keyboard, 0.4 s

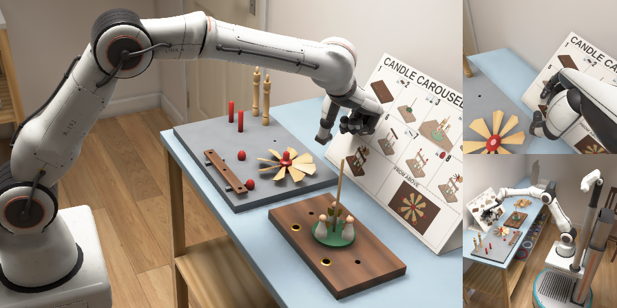R 254 688 1182, -13 98 13, 74 1 67, 22, tips 24 36 155, 24 97 156, 9 62 105, -14 57 93, -30 56 84. Base. Camera 1609, 0 53 85, 100 0 0

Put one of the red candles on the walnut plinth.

> a52 r2 w61 k2 e14 l2
